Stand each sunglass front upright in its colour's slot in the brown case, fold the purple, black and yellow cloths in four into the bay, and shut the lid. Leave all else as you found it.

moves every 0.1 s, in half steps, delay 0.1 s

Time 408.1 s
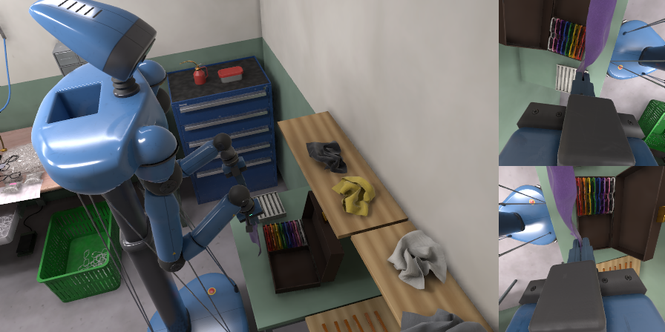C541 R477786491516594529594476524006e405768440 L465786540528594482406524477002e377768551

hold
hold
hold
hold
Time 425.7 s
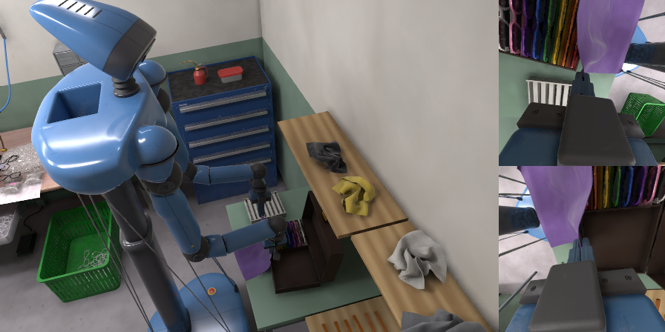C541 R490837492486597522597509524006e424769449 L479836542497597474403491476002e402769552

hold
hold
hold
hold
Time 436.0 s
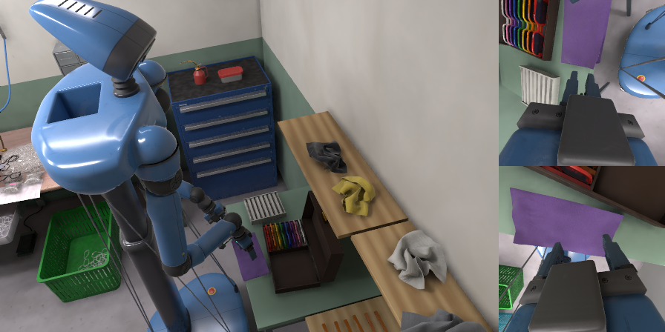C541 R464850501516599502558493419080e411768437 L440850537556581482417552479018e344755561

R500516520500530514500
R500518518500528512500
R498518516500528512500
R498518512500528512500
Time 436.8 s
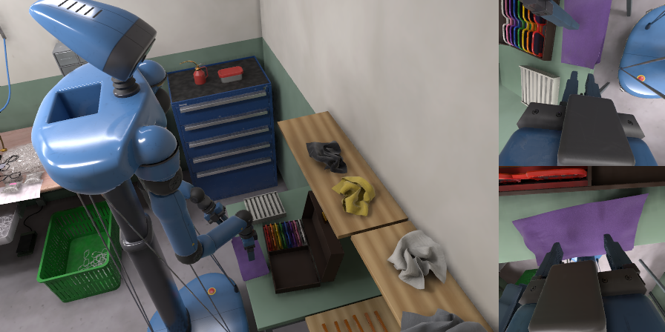C541 R463858507500600500526500403080e418769447 L441850537556581482417552479018e344755561

R502518504
R500516502
R500516502
R500514502
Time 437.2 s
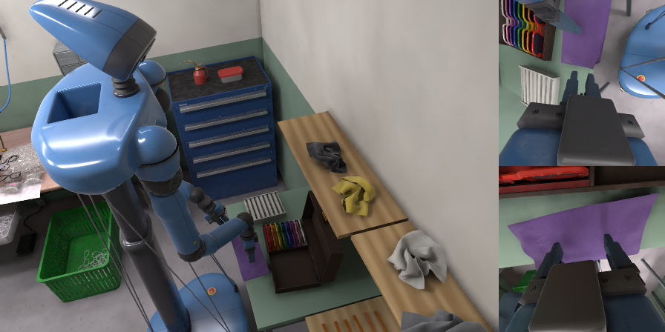C541 R464863507500600500525500403080e420769450 L440850537556581482417552479018e344755561

R500512500
hold
hold
hold
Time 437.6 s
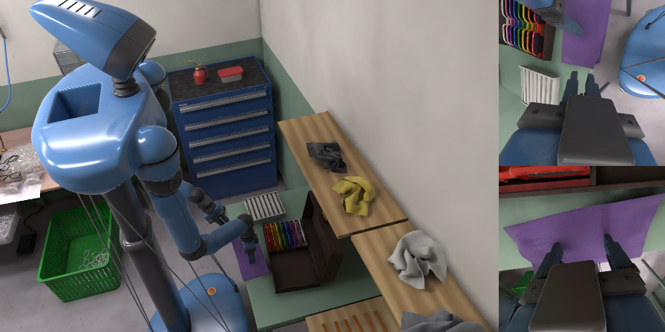C541 R464865507500600500525500403080e421769451 L441850537556581482417552479018e344755561

R500500500
hold
R500502502
R500506500
R500506500
R500506500
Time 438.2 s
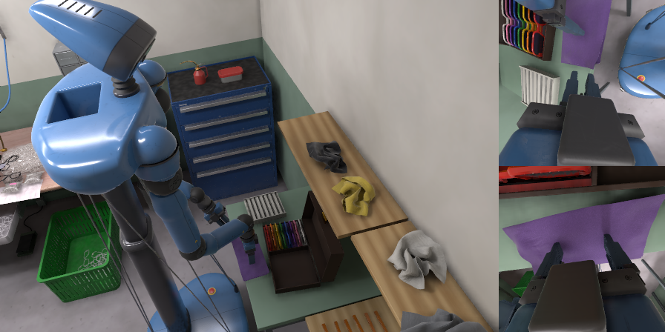C541 R464866507500600500525500403080e421769451 L441850537556581482417552479018e344755561

R500506500
R500506500
hold
hold
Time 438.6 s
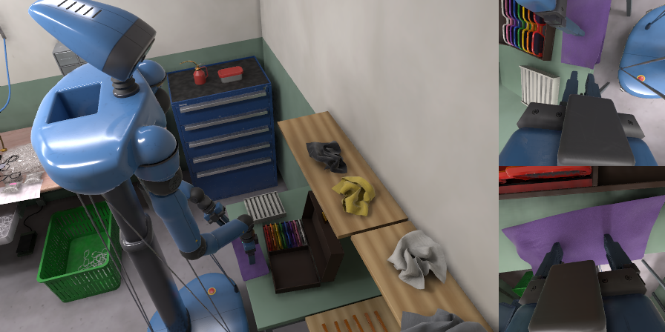C541 R464866508500600500525500403081e422769452 L440850537556581482417552479018e344755561

hold
R500504498500500500492
hold
R498506498
hold
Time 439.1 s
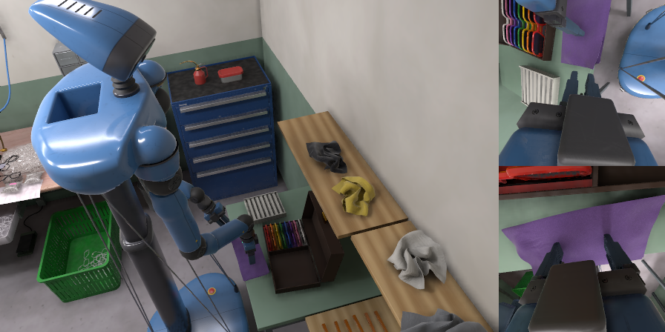C541 R464866508500600500525500403073e422769452 L440850537556581482417552479018e344755561

hold
hold
R498506498500500502493
hold
hold
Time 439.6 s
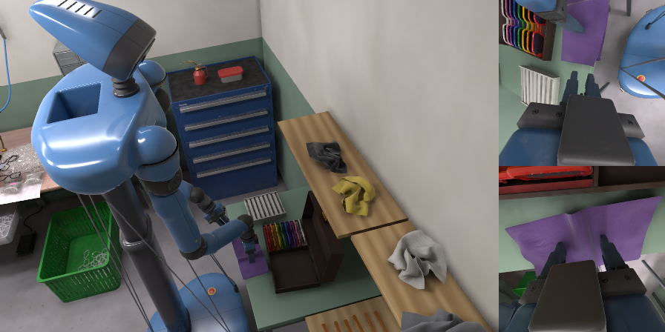C541 R464866508500600500525500403066e422769452 L440850537556581482417552479018e344755561

R498504498500500500500
R498506498500500500493
hold
hold
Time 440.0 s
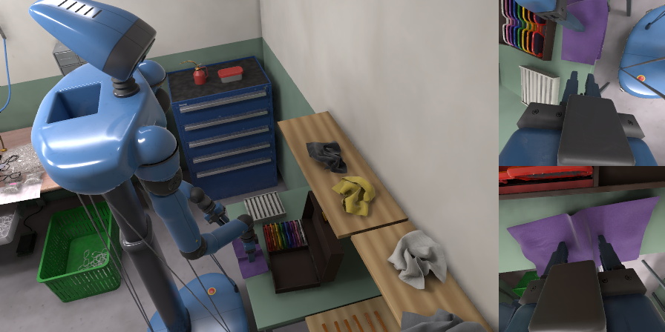C541 R464866508500600500525500403059e422769452 L440850537556581482417552479018e344755561

hold
R498506498500500500493
hold
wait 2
R498506496500500502493
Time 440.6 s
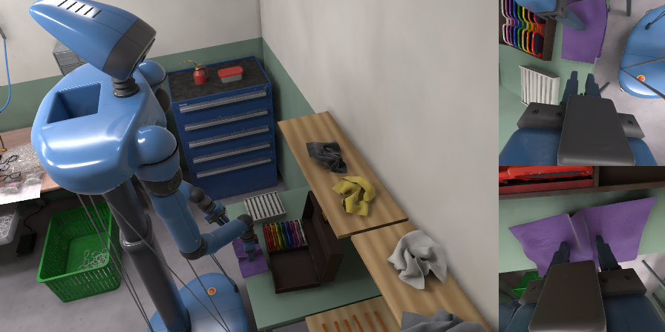C541 R464866508500600500525500403053e422769452 L440850537556581482417552479018e344755561

hold
hold
hold
R498506498500500500494
hold
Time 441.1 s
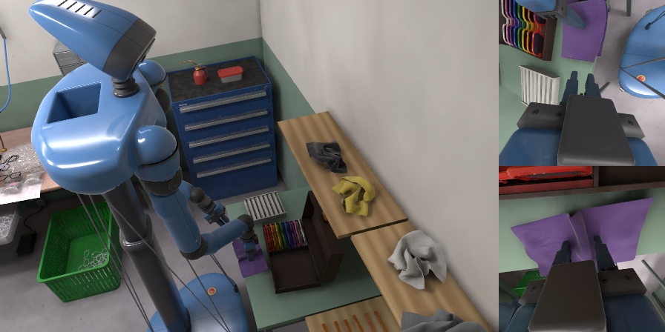C541 R464866508500600500525500403040e422769452 L440850537556581482417552479018e344755561

R498506498500500500492
hold
hold
hold
R498506496500500502494
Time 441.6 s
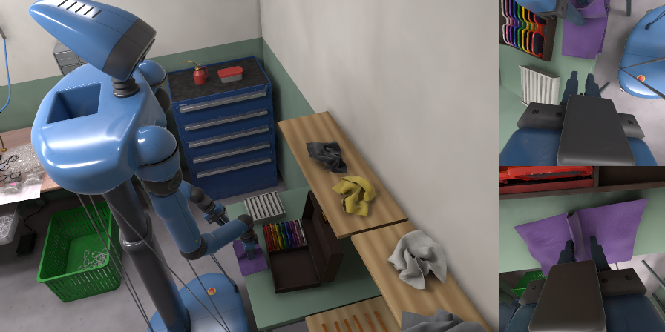C541 R464866508500600500525500403032e421769452 L440850537556581482417552479018e344755561

hold
R498506498498500500493
hold
hold
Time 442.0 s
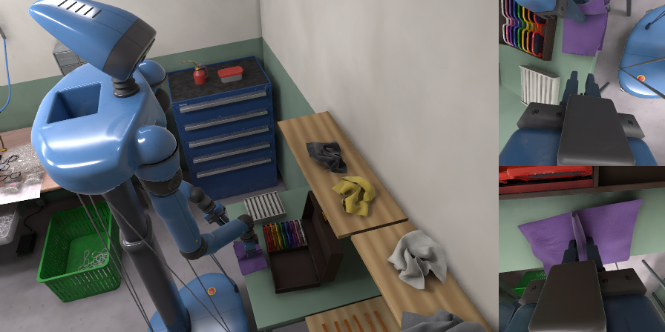C541 R464866508500600500525500403020e422769452 L440850537556581482417552479018e344755561

hold
R498506496500500502493
hold
R498506496500500500495
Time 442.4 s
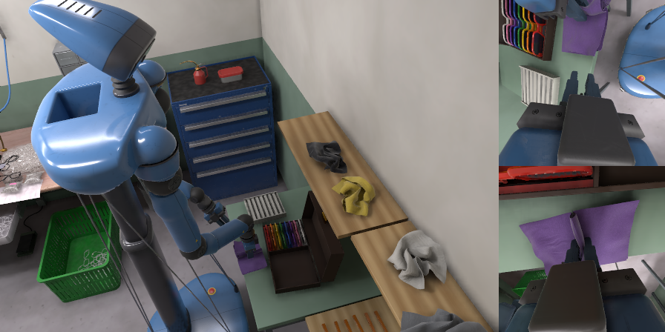C541 R464866508500600500525500403013e422769452 L440850537556581482417552479018e344755561

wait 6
R498508498
hold
R498506496
hold
hold
